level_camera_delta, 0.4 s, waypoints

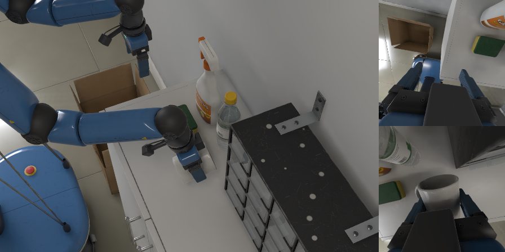R -1 1155 717, 24 97 10, 34 2 -94, 78. L -164 1092 1031, 0 100 0, 40 0 -92, 94. Camera 1239, -1 81 59, 100 1 0

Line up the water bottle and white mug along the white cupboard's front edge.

R469496504520494455490 L500500500500500500500
